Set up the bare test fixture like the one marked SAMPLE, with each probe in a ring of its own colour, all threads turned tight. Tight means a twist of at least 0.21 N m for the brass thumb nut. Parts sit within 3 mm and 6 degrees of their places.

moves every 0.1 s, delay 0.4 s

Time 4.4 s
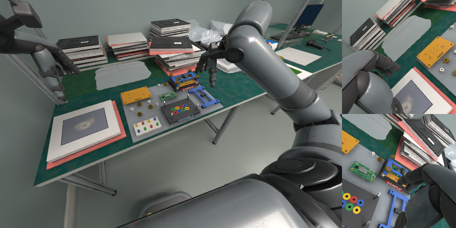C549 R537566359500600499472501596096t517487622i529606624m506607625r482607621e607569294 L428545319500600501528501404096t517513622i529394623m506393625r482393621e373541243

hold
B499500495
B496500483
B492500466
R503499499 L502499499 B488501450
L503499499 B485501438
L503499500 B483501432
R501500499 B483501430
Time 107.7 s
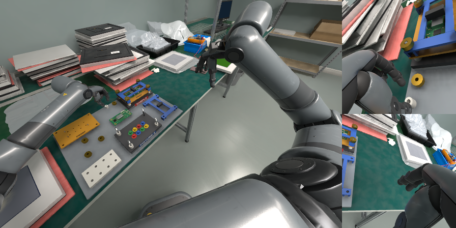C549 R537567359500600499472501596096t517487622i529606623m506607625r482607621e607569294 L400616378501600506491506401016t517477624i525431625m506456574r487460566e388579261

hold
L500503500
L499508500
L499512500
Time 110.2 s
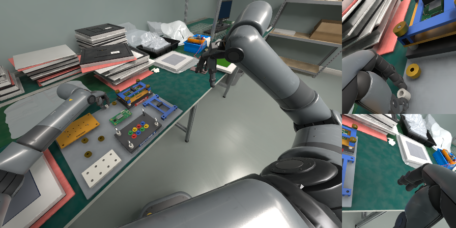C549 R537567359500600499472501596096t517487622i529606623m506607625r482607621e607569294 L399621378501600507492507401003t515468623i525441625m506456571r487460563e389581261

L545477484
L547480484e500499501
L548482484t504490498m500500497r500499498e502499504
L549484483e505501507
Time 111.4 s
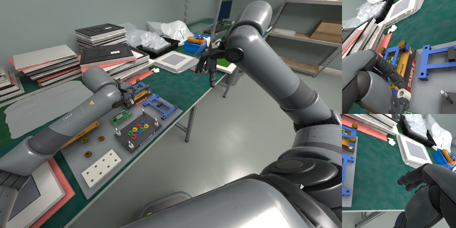C549 R537566359500600499472501596096t517487622i529606623m506607625r482607621e607569295 L453597358501600507492507401003t516468624i525442625m506456563r487458556e393581266

L502503499
hold
hold
L499504500498500501500
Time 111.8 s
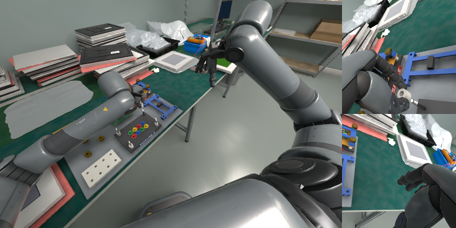C549 R537566359500600499472501596096t517487622i529606623m506607625r482607621e607569295 L462599355501600507492507401003t516468624i525442625m506456563r487458556e396583269

L499508499496500501500
L499508499
L499506500
L499505500
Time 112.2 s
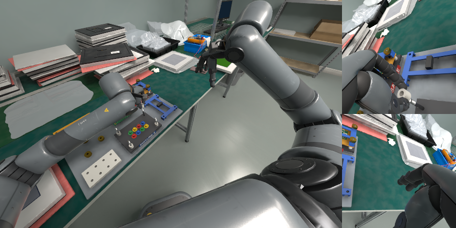C549 R537566359500600499472501596096t517487622i529606623m506607625r482607621e607569295 L462600355501600506492506400003t516468624i525442625m506456563r487458556e396583269

L500504499
L500503500
L500501500
hold
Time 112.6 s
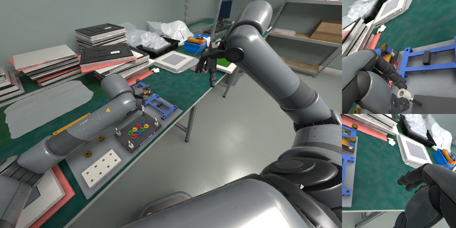C549 R537566359500600499472501596096t517487622i529606623m506607625r482607621e607569295 L462603355500600503492503400003t516468624i525442625m506456563r487458556e397584269

L500501500
L500502500
L500506499
L501510499
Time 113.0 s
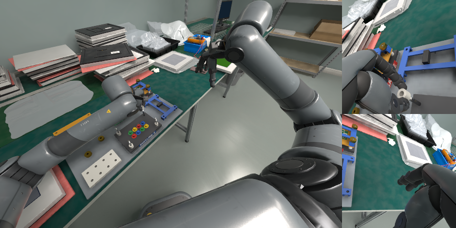C549 R537566359500600499472501596096t517487622i529606623m506607625r482607621e607569295 L462604355500600504492504400003t516469624i525442624m506456563r487458556e396584268

L500511499
L500510500
L500505500
L500502500
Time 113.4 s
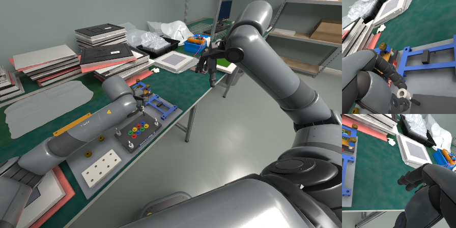C549 R537566359500600499472501596096t517487622i529606623m506607625r482607621e607569295 L462605355500600504492504400003t516468624i525441624m506456563r487458556e396585268

hold
L500501501
hold
hold
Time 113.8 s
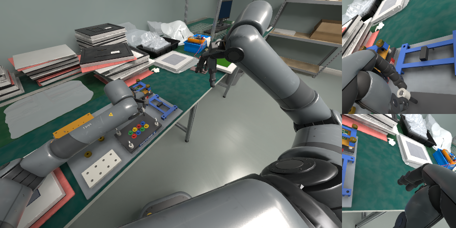C549 R537566359500600499472501596096t517487622i529606623m506607625r482607621e607569295 L462608355500600503492503400003t516468624i525441625m506456563r487458556e397586267

hold
L500507499
L501515498
L501518499
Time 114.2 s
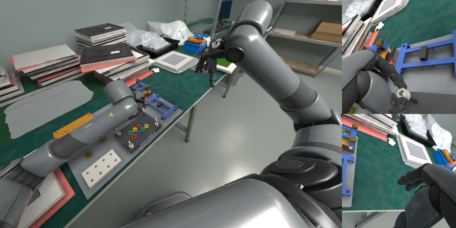C549 R537566359500600499472501596096t517487622i529606623m506607625r482607621e607569295 L461608355500600503492503400003t516468624i525441625m506456563r487458556e397586267

L501517499
L501513499
L501508499
hold
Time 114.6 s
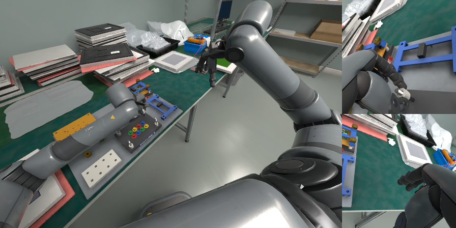C549 R537566359500600499472501596096t517487622i529606623m506607625r482607621e607569294 L462613355500600503492503400003t516468624i525441625m506456563r487458556e397588266

hold
hold
Lt502495499i500506499
Lt501500500i500501500
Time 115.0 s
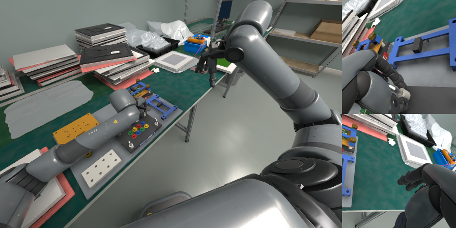C549 R537566359500600499472501596096t517487622i529606623m506607625r482607621e607569294 L462617355500600503492503400003t516468624i525441625m506456563r487458556e397589265

Lt500501500i500499500
Lt500502500i500499499
Lt500502500i500498500
Lt500503500i500498500
Lt501507500i501493500m500501504r500501504
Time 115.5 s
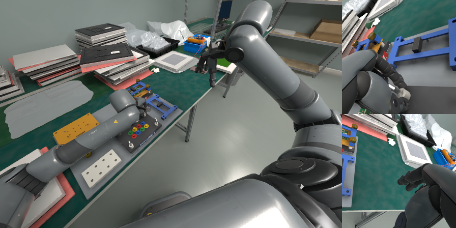C549 R537566359500600499472501596096t517487622i529606623m506607625r482607621e607569294 L462617355500600503492503400005t516469624i525439625m506456563r487458556e397589265

Lm500500506r500502506
Lm500499507r500502506
Lm500500506r500500506
Lm500500505
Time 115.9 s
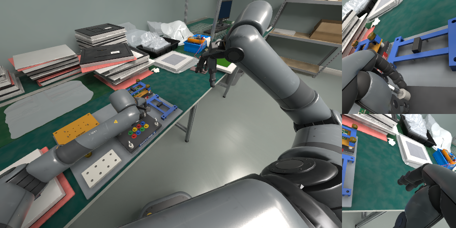C549 R537566359500600499472501596096t517487622i529606623m506607625r482607621e607569295 L462617355500600503492503400010t516472624i525436625m506456564r487458557e397589265

Lm500500504r500500503
L500494500
L500482500m500500501
L499471500
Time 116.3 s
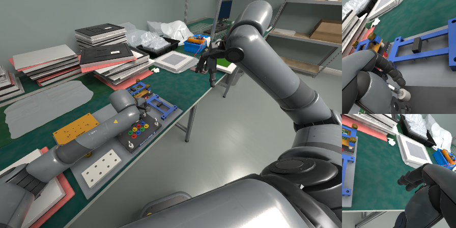C549 R537566359500600499472501596096t517487622i529606623m506607625r482607621e607569295 L462617355500600503492503400016t517477624i525431625m506456572r487460565e397589265

L499465500e497484510
L488468498500496501500
L468477494499490500500
L453488490499485500500
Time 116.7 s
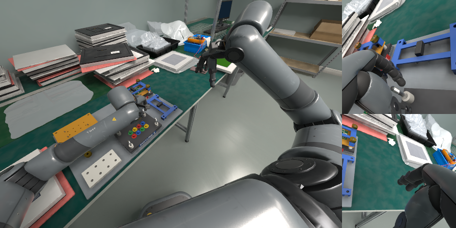C549 R537566359500600499472501596096t517487622i529606623m506607625r482607621e607569294 L462610355500600504492504400017t517477624i525431625m506456575r487460566e397587266

L446496488499483500500
L446500488499482500500
L446503489499482500500
L446505489499482500500e484496473
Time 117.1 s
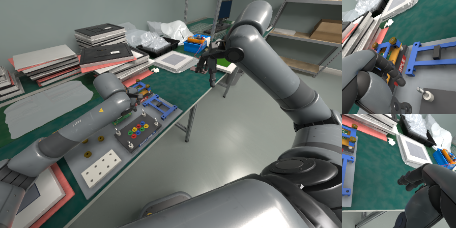C549 R537566359500600499472501596096t517487622i529606623m506607625r482607621e607569294 L450600352500600503505503400017t517477624i525431625m506456575r487460566e392583264

L446507488499482500500e485495473
L446508488500483500500e487496474
L447510489499483500500
L447511489499482500500
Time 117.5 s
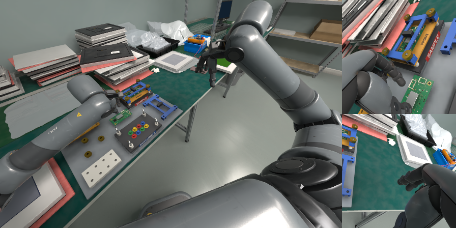C549 R537567359500600499472501596096t517487622i529606623m506607625r482607621e607569294 L427601348500600502531502405017t517477624i525431625m506456575r487460566e384583252

L448512489499482501500
L450514489499484501500
L453516489500485500500
L463517491500488500500
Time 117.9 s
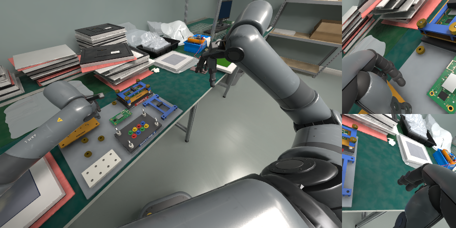C549 R537566359500600499472501596096t517487622i529606623m506607625r482607621e607569295 L404605343500600501555501416017t517477624i525431625m506456575r487460566e379581242

L475517494500492500500e499499492
L487513498500496500500
hold
hold
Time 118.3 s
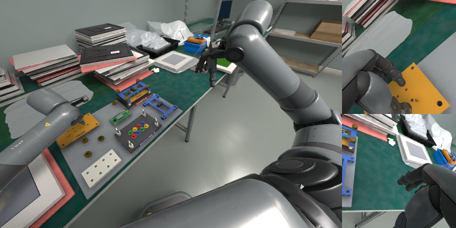C549 R537566359500600499472501596096t517487622i529606623m506607625r482607621e607569295 L384611339500600500572500430017t517477624i525431625m506456575r487460566e378581235

hold
L500500499
Li500499500
Lt500507501i501490500m500499505r500500501
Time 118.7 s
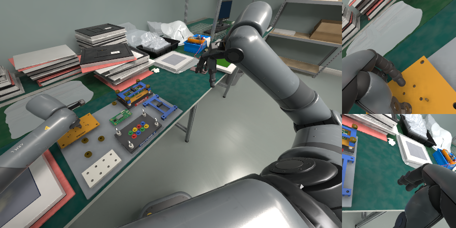C549 R537567359500600499472501596096t517487622i529606623m506607625r482607621e607569294 L381615339501600500574500433017t517477624i525431625m506456575r487460566e378582233

Lt499526501i502475499m500488524r500499513
Lt499547492i505452488m500453539r499474541
Lt500548484i505454484m500423528r495438546
Lt501534483m500426507r493413520
Li502484490r494433497
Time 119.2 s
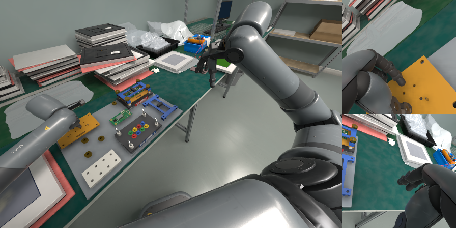C549 R537567359500600499472501596096t517487622i529606623m506607625r482607621e607569294 L381615338500600500574500433023t517481625i526425625m506456578r487460567e378582233

Lt501507494
Lr499490494
Lm500499499
hold
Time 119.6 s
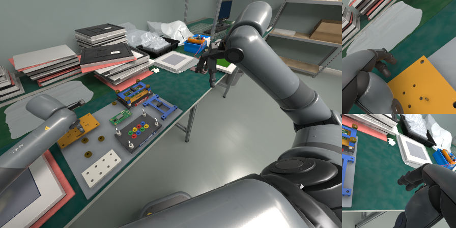C549 R537567359500600499472501596096t517487622i529606623m506607625r482607621e607569294 L381615338500600500574500433096t516533611i531376610m506377612r481388613e378582233

L500504500t500499500m500501500r500503502
L500510500t500497502i500502501m500502501
L500516499t500499500i500501500m500501500
L500519499t500497502i500502502m500501501
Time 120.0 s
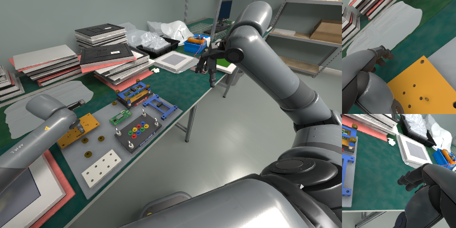C549 R537567359500600499472501596096t517487622i529606623m506607625r482607621e607569294 L381615338500600500574500433096t517537607i532371607m506369608r480369604e378582233

L501518500t500499500m500501501
L501515500t500498501i500499500m500500501
L500509500t500501500i500501501m500501502
L500504500m500501501
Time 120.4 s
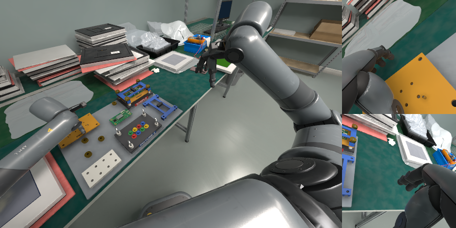C549 R537567359500600499472501596096t517487622i529606623m506607625r482607621e607569294 L381620338500600500574500433096t517535608i532372607m506370608r480372606e378584232

hold
hold
hold
Lt500496503i499505505m500505505r500504504
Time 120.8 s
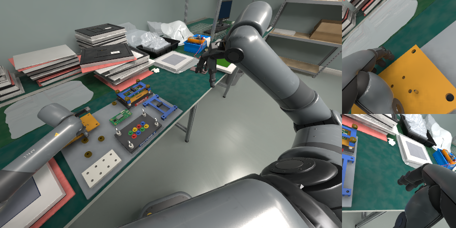C549 R537567359500600499472501596096t517487622i529606623m506607625r482607621e607569294 L381626338500600500574500433096t517533609i532372608m506371610r480372606e379585232

Lt500492507i499511509m500511509r501510508
Lt500490508i499512509m500512509r501511509
Lt500495504i499508505m500506504r500504504
Lt499500500i500504501m500500499r501505504
Lt500497501i500505502m500500499r501506503
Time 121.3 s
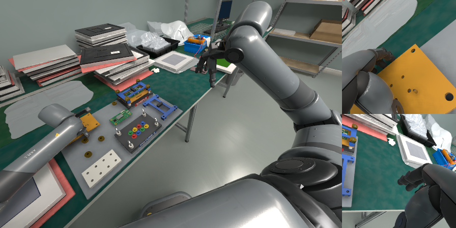C549 R537567359500600499472501596096t517487622i529606623m506607625r482607621e607569294 L381626338500600500574500433096t517531612i531378614m506377615r480376610e379585232

hold
Lt500495503r500501501
hold
hold
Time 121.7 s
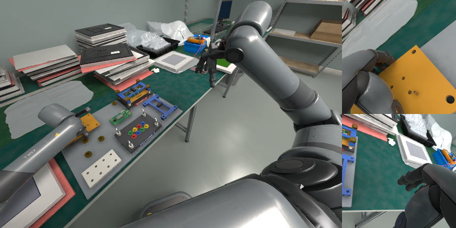C549 R537567359500600499472501596096t517487622i529606623m506607625r482607621e607569294 L381625338500600501574500433096t517529614i530383617m506382618r481385616e379585232

Lt500495502i500505502m500502501r500503501
Lt500495503i500506503m500503502
Lt500494503i500507503r500504501
Lt500493503m500502501r500503501
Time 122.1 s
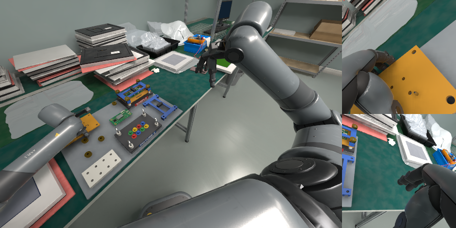C549 R537567359500600499472501596096t517487622i529606623m506607625r482607621e607569294 L381625338500600501574500433096t517526616i530383617m506383618r481385617e379585232

Lt500492504i500508504
Lt504492504m500502500r500502501
Lt505492504i499506503
Lt505492504
Lt502492504r500501500
Lt499492503
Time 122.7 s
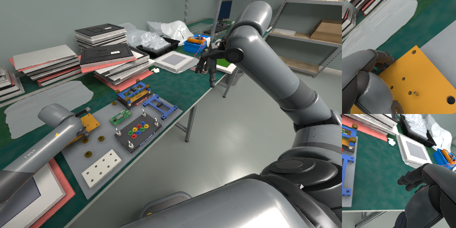C549 R537567359500600499472501596096t517487622i529606623m506607625r482607621e607569294 L381625338500600501574500433096t517526616i530384618m506386620r481386617e379585232

Lt498492503
hold
hold
hold
